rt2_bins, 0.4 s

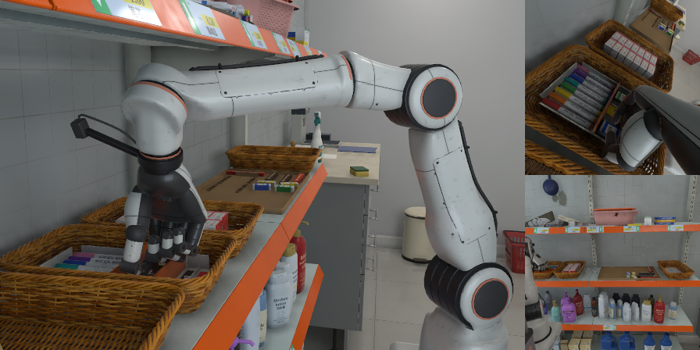R 585 227 36, 11 34 -94, 6 -94 -33, 6, tips 24 47 155, 25 87 157, 9 62 106, -14 57 94, -31 56 84. Base. Camera 224 937 357, 22 -96 -19, -97 -23 1

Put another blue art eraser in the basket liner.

0 127 81 148 87 108 133 221 128 122 128 127 134 128 128 128 128 128 128 128 128 128 128 128 128 128
